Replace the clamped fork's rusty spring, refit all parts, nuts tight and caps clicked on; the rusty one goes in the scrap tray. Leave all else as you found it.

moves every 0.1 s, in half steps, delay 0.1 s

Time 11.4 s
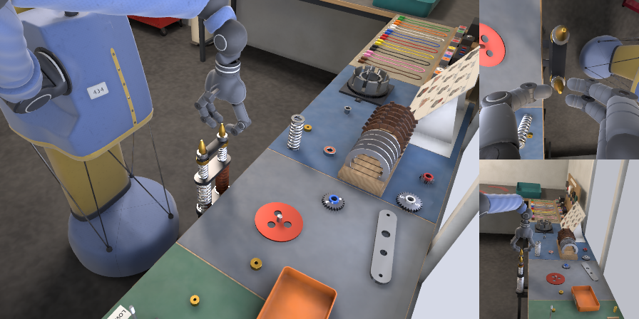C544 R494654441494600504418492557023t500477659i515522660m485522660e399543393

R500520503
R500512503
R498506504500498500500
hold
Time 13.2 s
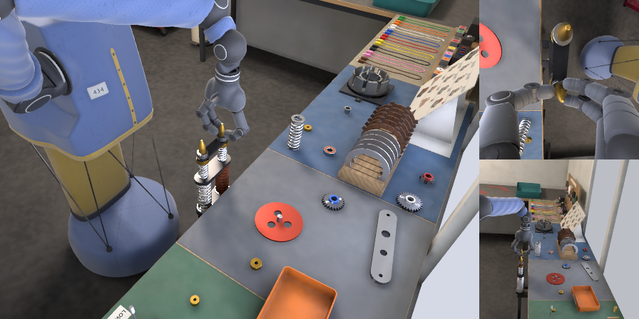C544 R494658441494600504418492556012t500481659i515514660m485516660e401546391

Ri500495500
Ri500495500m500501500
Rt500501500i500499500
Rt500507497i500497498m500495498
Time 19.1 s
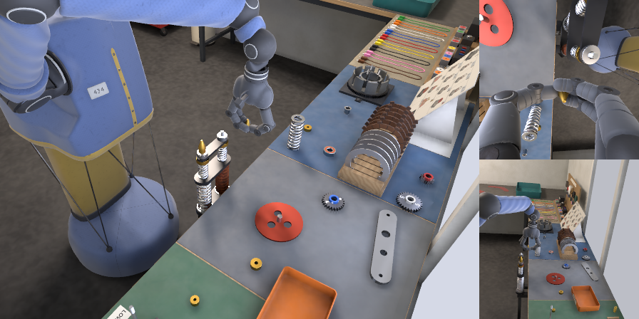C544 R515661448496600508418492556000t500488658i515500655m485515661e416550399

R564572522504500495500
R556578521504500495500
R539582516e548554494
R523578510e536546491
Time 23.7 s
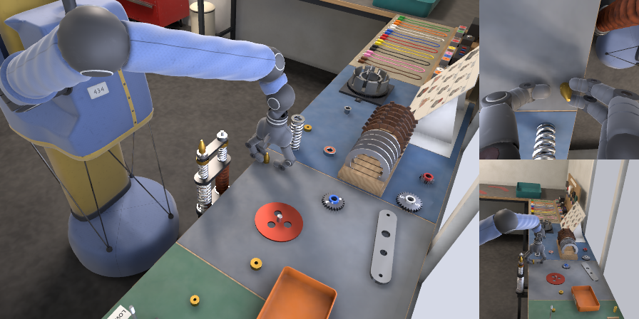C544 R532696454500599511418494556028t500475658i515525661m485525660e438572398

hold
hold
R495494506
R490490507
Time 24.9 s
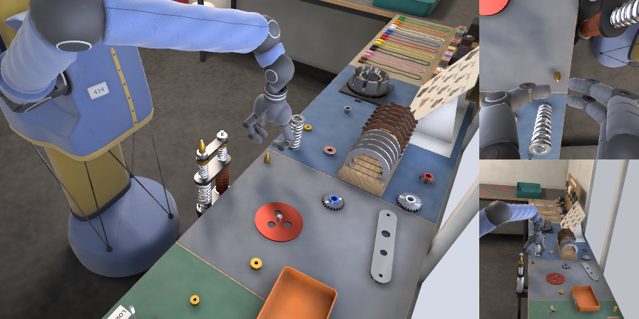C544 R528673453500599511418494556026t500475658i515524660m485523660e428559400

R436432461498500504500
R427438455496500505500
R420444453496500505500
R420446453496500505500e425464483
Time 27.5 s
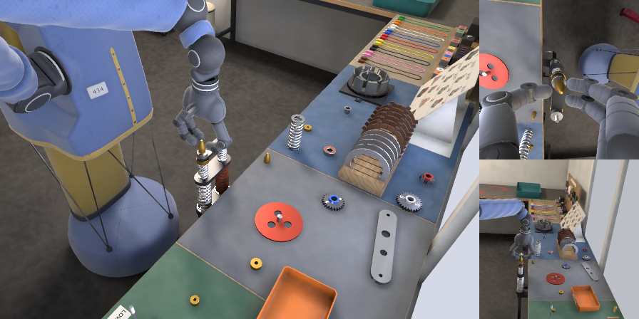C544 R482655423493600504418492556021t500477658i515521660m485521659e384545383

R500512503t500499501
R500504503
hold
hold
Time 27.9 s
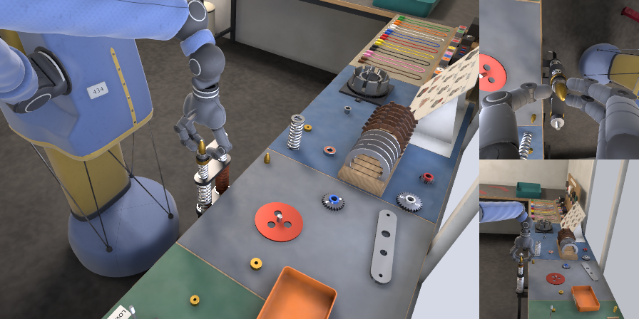C544 R482658423493600505418492556022t500477659i515521661m485521660e385547382

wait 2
Rt500505500i500494500m500495500
hold
Rt500505500m500495500
Rt500504500i500494500m500495500
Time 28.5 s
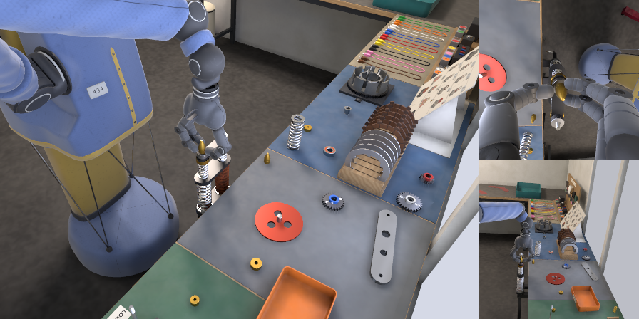C544 R482658423494600505418492556014t500481659i515517661m485518660e385547382

Ri500499499m500495500
Rt500498500m500495500
Rt500502498i500495497m500497498
Rt500510494i500489495m500493495
Rt500514491i500486493m500490493
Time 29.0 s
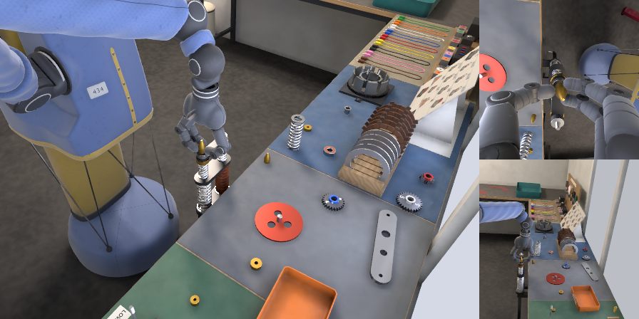C544 R482658423494600505418492556010t500482659i515516660m485513661e385547382

Rt500515491i500486493m500489494
Rt500512493i500487494m500492496
Rt500513492i500486493m500492496
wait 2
R500496503
R500494503
R500492503
R500488503t500514491i500485492m500491496
R500486503t500516490i500483491m500490495
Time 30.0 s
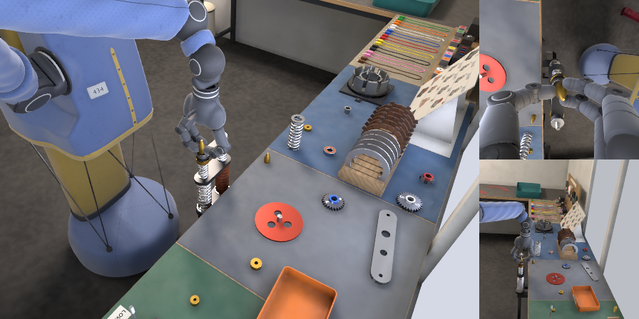C544 R482658423493600505418492556006t500484658i515515661m485511659e386547382

R500482503t500518488i500482489m500488494
R500478503t500519487i500481488m500488493
R498480504
R500488503t500516489i500483489m500490495
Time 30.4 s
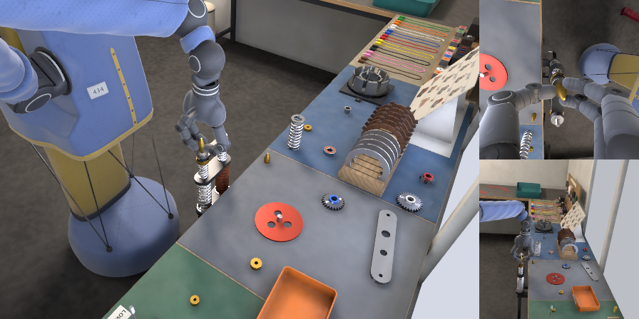C544 R482656423494600505418492556006t500484659i515514662m485511659e385546382

R501490502498502501500t500513492i500485491m500493497e499494508
R500486503
R498482504t500513491
hold
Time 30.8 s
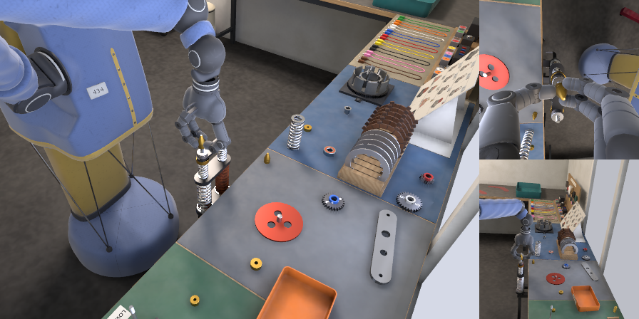C544 R482653423493600504418492557006t500484659i515514662m485511659e384544384

hold
hold
R500496503
hold
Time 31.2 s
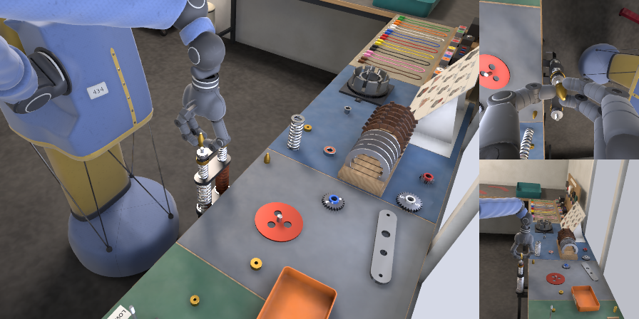C544 R482652423493600504418492557006t500484658i515514662m485511659e384544385

hold
hold
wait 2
R500480503
R500468497i500484490m500494497
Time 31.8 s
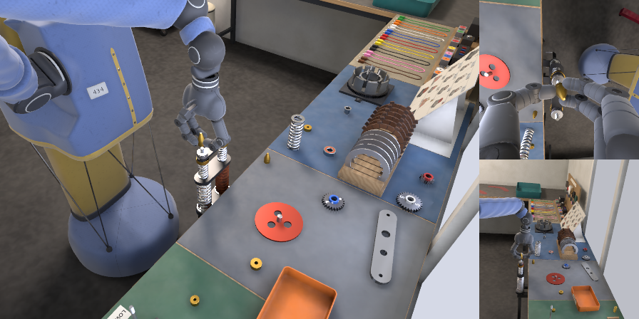C544 R482652423493600504418492557006t500484658i515514662m485511659e384544385

R508482477
R517508455
R522538439e516522481
R525560434e520532473
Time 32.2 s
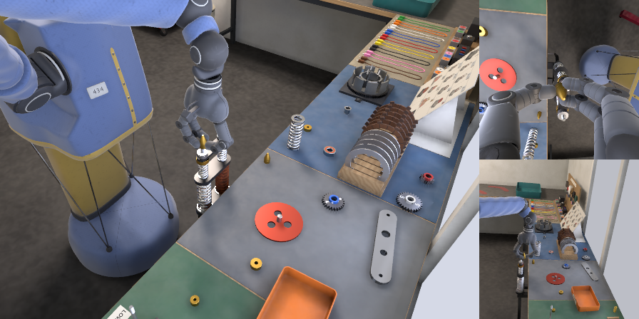C544 R485651415493600504418492557006t500484658i515514662m485511659e383543385

R523574438t500514491i500483489e523542468
R518582444t500516489i500482487m500492496e525546464
R515588454t500518488i500480487m500490496e525550464
R512592466t500518487i500479486m500489495e526558461
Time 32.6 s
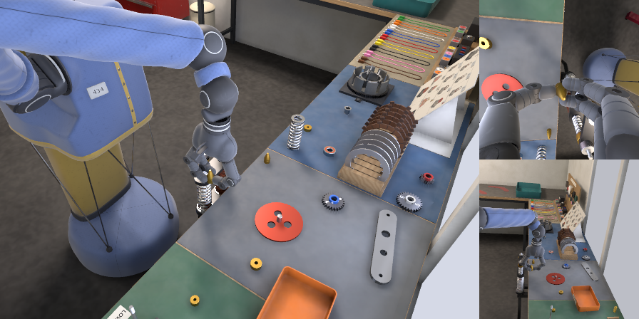C544 R489668401493600505418491557006t500484658i515514662m485511659e389551379

R507594480e525578446
R503588488e522576449
R501566494t500517488i500480486m500491496e516550468
R500540503e511528484
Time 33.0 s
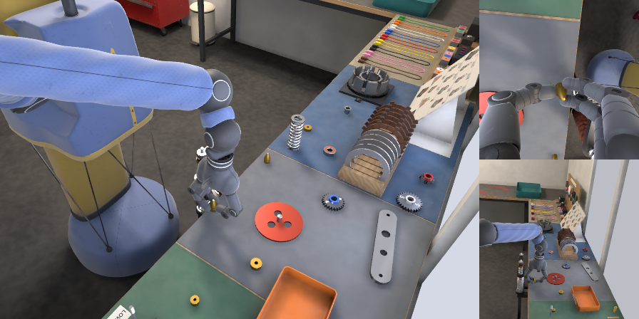C544 R491689396493600504418491557006t500484658i515514662m485511659e394566369

R499518506t500518487m500490496e506516491
Rt500516489i500482487m500492497e501508494
Rt500513492i500484489m500495499
Rt500513491
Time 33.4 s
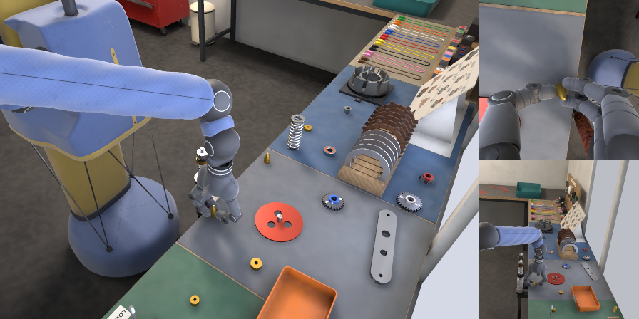C544 R491693397493600504418492557006t500484658i515514662m485511659e396569368

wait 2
R500498503
R501500502501498502500
R501504502502498503500
R501506504
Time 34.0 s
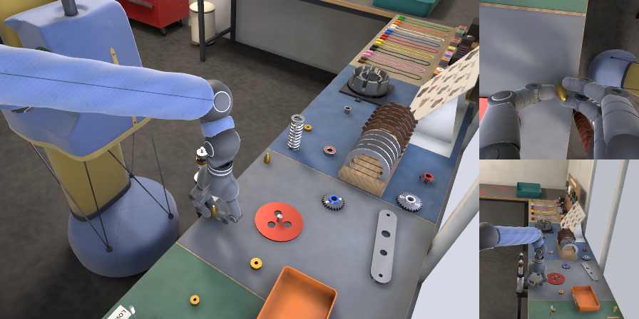C544 R491693396493600504418492557006t500484658i515514662m485511659e396569368

R500506503
R500506503
R500508503
R500508503
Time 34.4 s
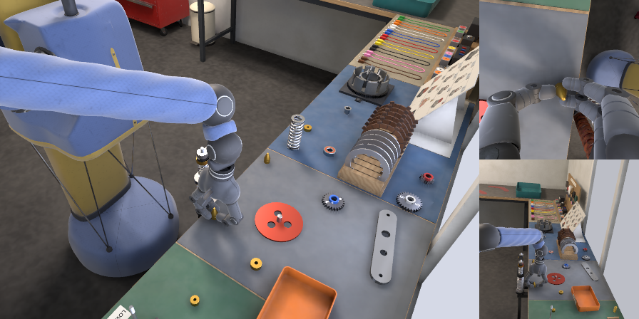C544 R491695396492600505418490556006t500484658i515514662m485511659e398570367

R500506503i500483488
R500496503t500515490i500482487m500494499
Rt500516489i500481486m500493498
hold
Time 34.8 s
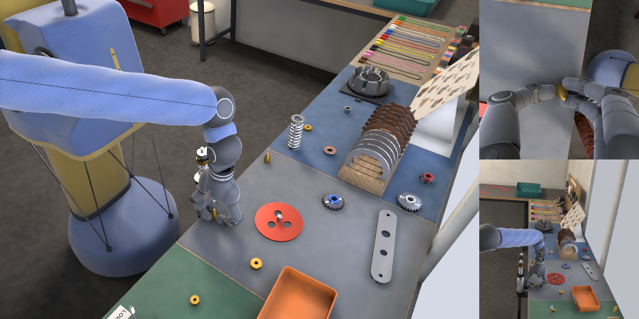C544 R491696396492600505418490556006t500484658i515514661m485511659e398571367

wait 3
Rt500514491i500483488m500494498
Rt500506497i500493496m500497500
Rt500499500i500501500m500501500
Rt500498500i500502500m500502500
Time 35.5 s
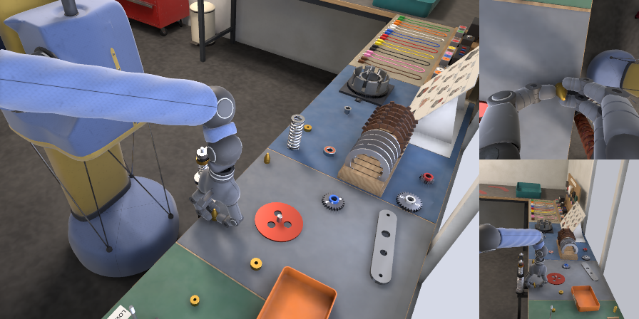C544 R491696397492600505418490556006t500484659i515514661m485511659e398571367

Rt500497500i500503500m500503500
Rt500496500i500504500m500504500
Rt500490500i500510499m500513501
Rt500489500i500513498m500518500
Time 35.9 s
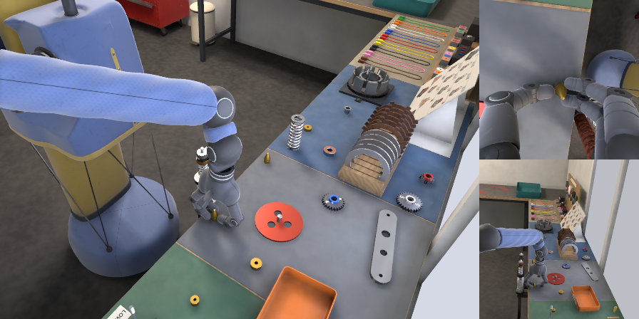C544 R491696396492600505418490556014t500480659i515518662m485514659e398571367

Rt500492500i500509499m500512501
R500498503i500504499m500505500
hold
Ri500499500
Rt500501500
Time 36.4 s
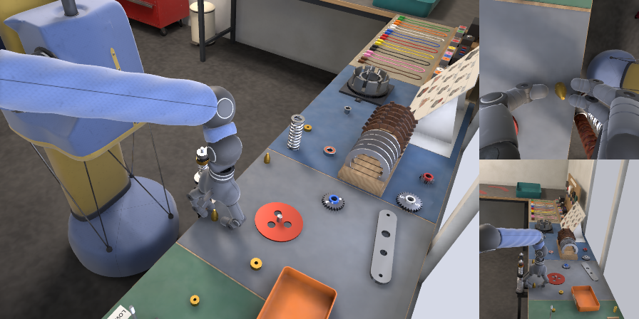C544 R491696397492600505418490556035t500470659i515528660m485528660e398571367

R500484503
R500468503
R498446501
R498426501
R499416506498504501500e488460524
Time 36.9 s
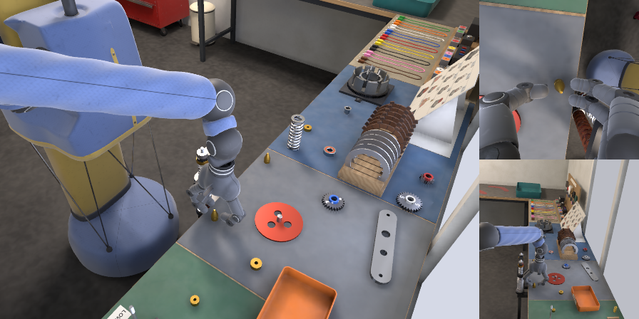C544 R491690396492600505418490556034t500471659i515528660m485528660e396568368

R501414512498508501500e489460526
R501414522500520500500e487468520
R500418530500532500500e486474515
R501424544497550500500e488482511
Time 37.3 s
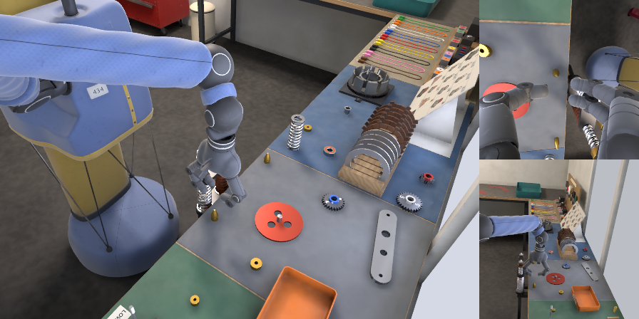C544 R491671399492600505423491563034t500471659i515528660m485528660e392559373

R504432562496568498500e492490506
R504444569496578498500e497496502
R501456569497578500500e504500502
R503466568497576500500e511500504
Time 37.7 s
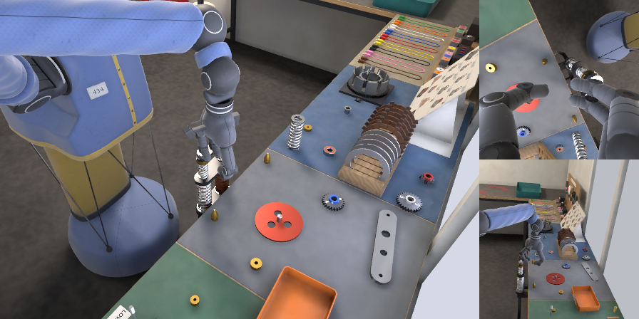C544 R492657410497600505461494592034t500471659i515528660m485528660e389556375

R503468568497576500500e516498508
R503468568497578500500e520496513
R503466570496578501500e525494516
R503468570497578502500e524480529
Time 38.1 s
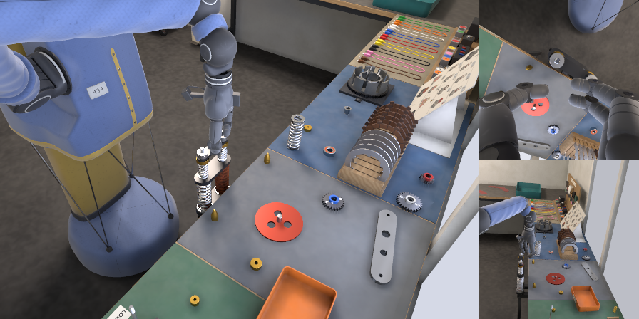C544 R493650425501600503519497598034t500471659i515528660m485528660e392554378

R503488568497576502500e522472539
R502510563497572502500e525480534
R502540546498552501500e520486527
R501566522500524500500e509488518
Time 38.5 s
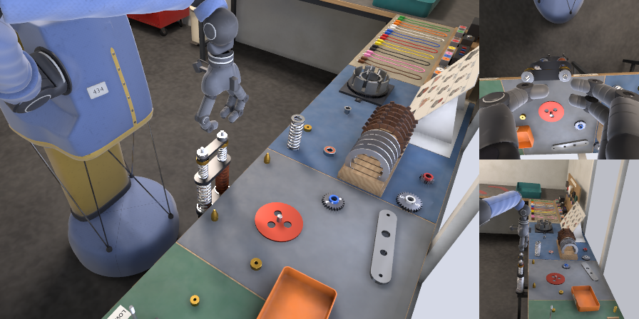C544 R494647439500600500570500572034t500471659i515528660m485528660e398549386

R499564506e506500505
R498544501e508512491
R498526501502500499500
hold
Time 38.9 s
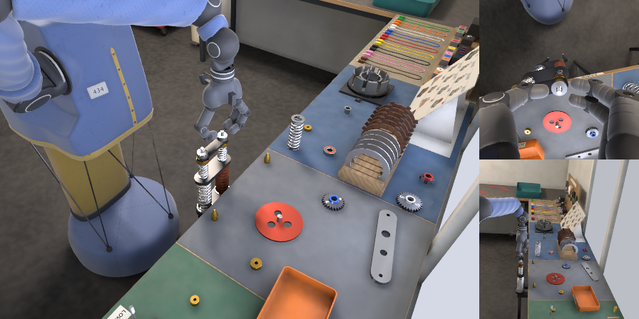C544 R494660442500600500577500564034t500471659i515528660m485528660e400547389

hold
hold
hold
hold
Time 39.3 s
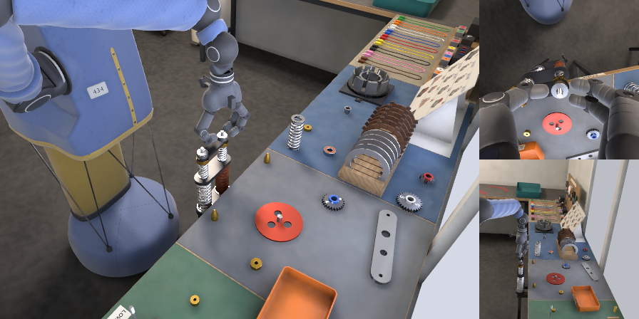C544 R494661442500600500577500564034t500471659i515528660m485528660e400548388

hold
hold
R500500503
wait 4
R501500502
R500504500
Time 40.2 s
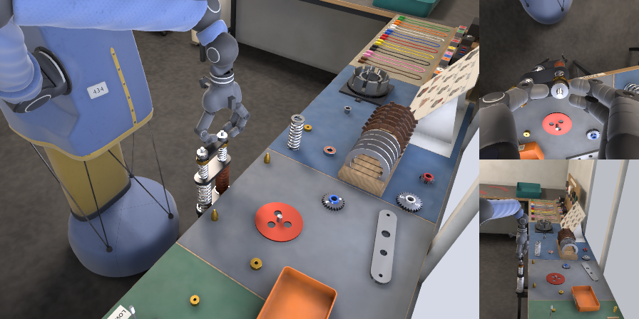C544 R494662442500600500577500564034t500471659i515528660m485528660e400548388

R498504501
R500504503
R500504503
R500498503
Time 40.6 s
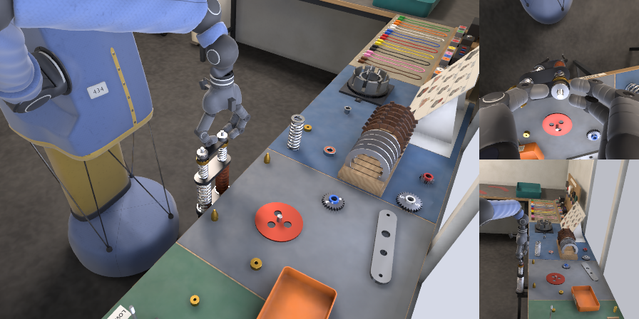C544 R494663441500600500577500564034t500471659i515528660m485528660e401549387

R500496503
Rt500499500
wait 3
R500496503t500503500i500496500m500497500
R500494503500496500500t500505500i500495500m500495500
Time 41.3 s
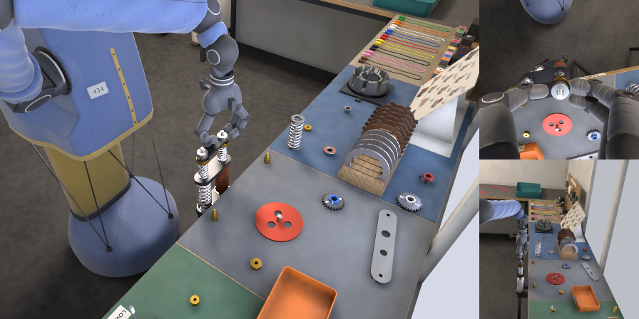C544 R494663441500600500577500564034t500471658i515528660m485528660e401549387

R500494503500476500500i500495500
R500496503500454500500t500503500i500495500m500495500
R500498503500430500500t500502500i500495500m500495500e497486512
R500498503500412500500t500502500i500495500m500495500
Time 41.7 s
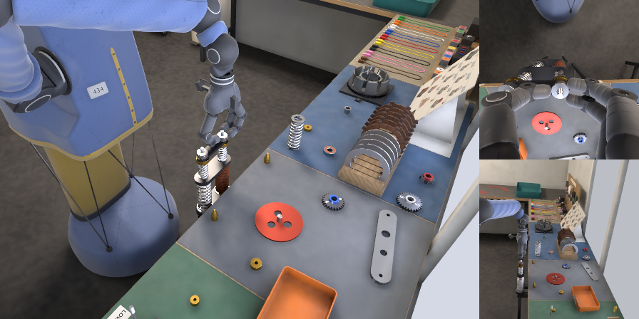C544 R494662441500600500558500581024t500475658i515522660m485522660e400548388

R500496503500406500500t500498500i500500499m500495500e494480519
R500498503500404500500t500502498i500497498m500498498
R500498503500404500500t500508496i500493496m500495497e493482520
R498498501500404500500t500513493i500490495m500492495
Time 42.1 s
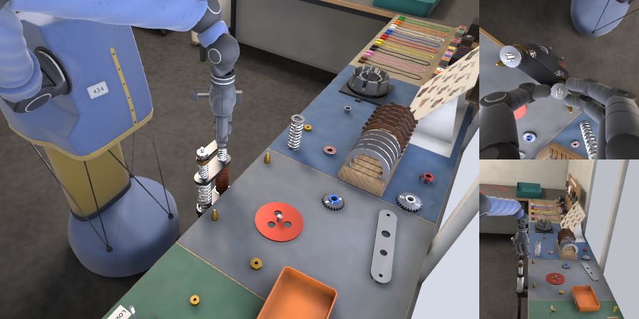C544 R494662442500600500490500599021t500475658i515520660m485519660e399544392

R500496503500404500500t500512495e493480520
R500496503500402500500t500512495i500489496m500489496
R500496503500402497500m500489495e492478523
R500496503500406497500
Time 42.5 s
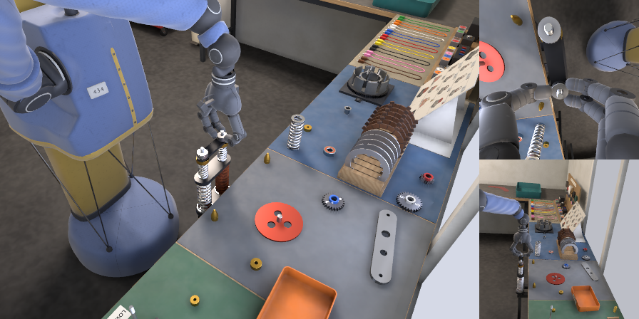C544 R495662442499600500425499566019t500478658i515520660m485519660e398539398

R498498501500406500500
R498498501500402500500e496480528
R500498503500402500500
R498498501500404497500e493480528
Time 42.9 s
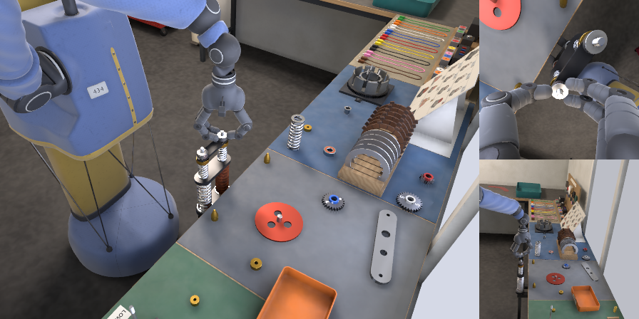C544 R495662442499600500400499498019t500477658i515519660m485519660e396534404

R498498501500406497500
R498498501502406499500
R498498501502404499500e494482529
R498498501502402499500
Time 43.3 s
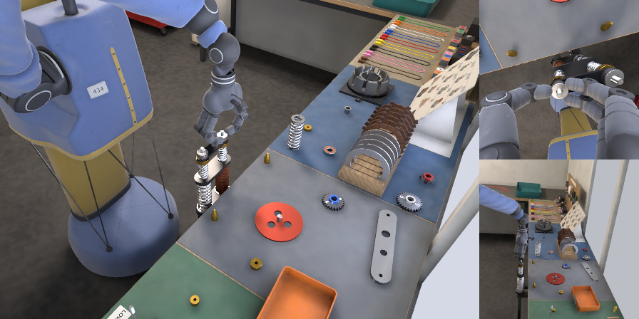C544 R494662442499600500427500431019t500477658i515519660m485519660e395529410

R498498501500404500500
R498498501500404500500e496484531
R498498501502404499500
R498498501503404500500e497484532
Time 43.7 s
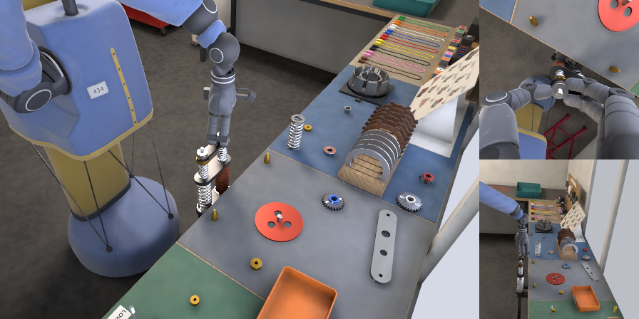C544 R494662442500600499492499400019t500477658i515519660m485519660e393524419

R498498501501400502500
R498498501500406500500
R498498501502438499500
hold
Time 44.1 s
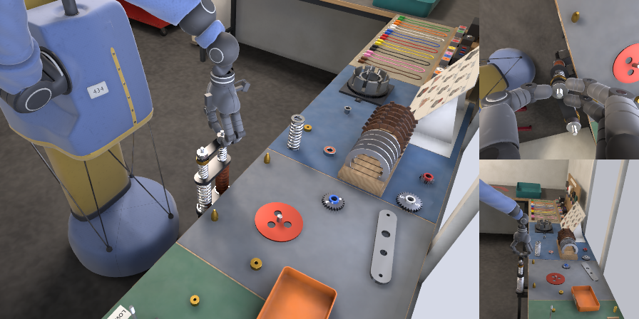C544 R494662442500600499559499419019t500477658i515519660m485519660e392520427

R498500501501496502500
hold
hold
R498500501500506500500t500510496i500491496m500491495
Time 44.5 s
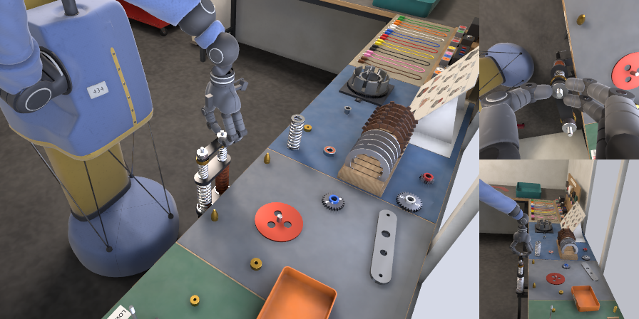C544 R494662442500600500563500422019t500477658i515519660m485519660e392520428

R498500501500512500500t500504498i500496498m500497498e505512474
R498500501500526500500t500499500i500501500m500501500e510526443
R498498501500544500500t500498500i500502500m500502500e511532437
R498498501500568500500t500497500i500504500m500503500
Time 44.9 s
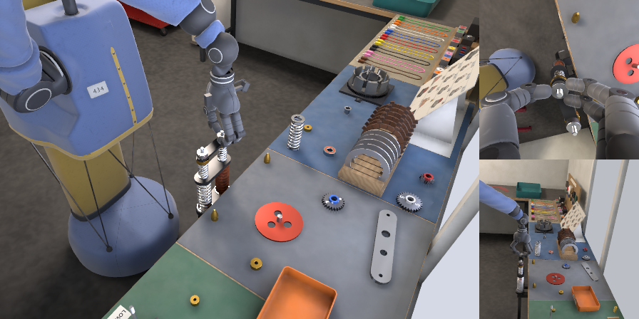C544 R494662442501600500551500414021t500476658i515520660m485519660e392522422

R501498504500590500500t500496500i500505500m500505500
R502498506500598500500t500496500i500505500m500506500e512524463
R501500504498598501500
R501498504498598501500t500501500
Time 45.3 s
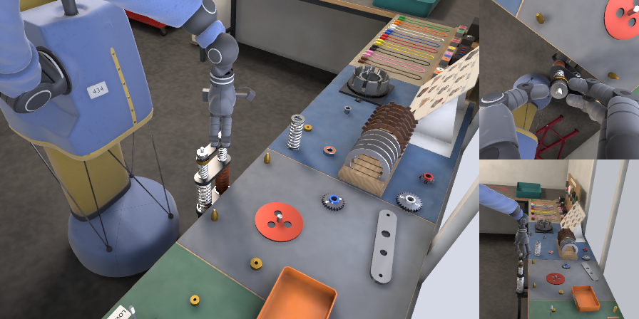C544 R494662442500600500486500401031t500471658i515525660m485525660e394527413

R500498503500598500500t500501500e509526466
R501496502500600500500
R501496502500598500500e509524468
R501498502498600501500
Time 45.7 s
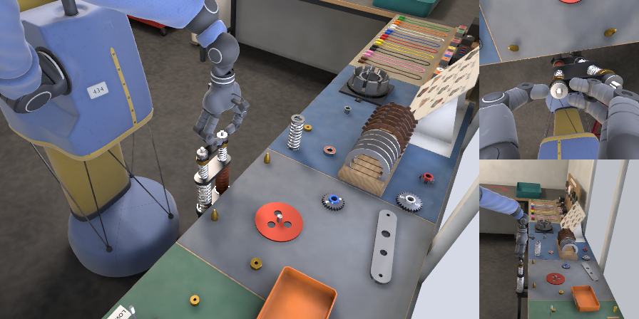C544 R494662442500600500422500438032t500472658i515526661m485526661e395533405

R500498503498598501500
R500498503499596498500e508524471
R498498501499596498500
R498498504498594501500e510522477
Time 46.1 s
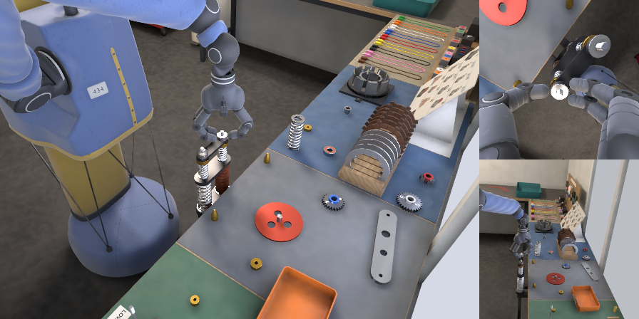C544 R494662441500600500400500508032t500472658i515526661m485526661e397537399

R500498503498596501500
R500498503500594500500e509524476
R500498503500596500500
R498498501500596500500e509524478
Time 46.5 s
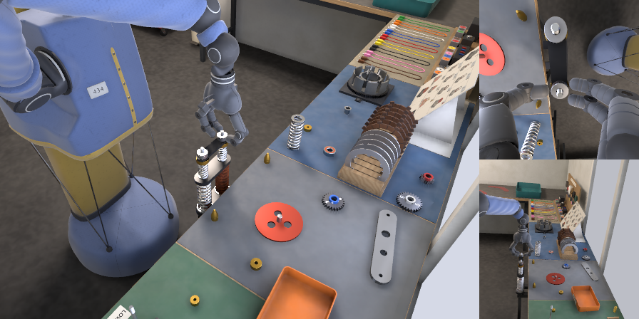C544 R494662441500600500432500573032t500472658i515526661m485526661e398542394

R500500503500594500500
R498498504498594501500
R497498502498594501500e510520483
R500498503500594500500
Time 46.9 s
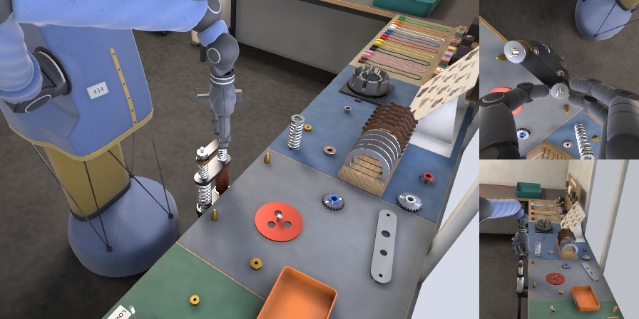C544 R494662441500600500498500600032t500472658i515526661m485526661e400547389

R498496504500594500500e508522481
R498498504498594501500
R500498503500594500500e508520484
R500498503500596500500
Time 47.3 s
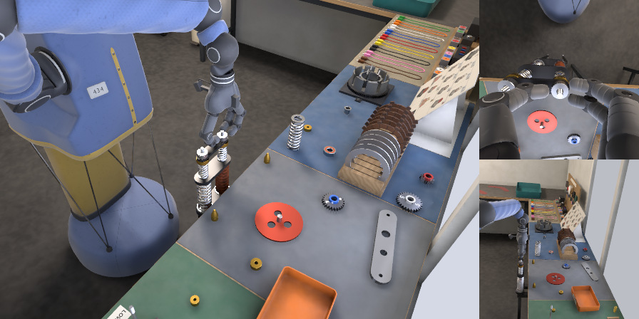C544 R494662441500600500564500576032t500472658i515526661m485526661e402551386

R498498504500594500500
R500498503498594501500e509522486
R500498503498594501500
R499498506500594500500e508518487
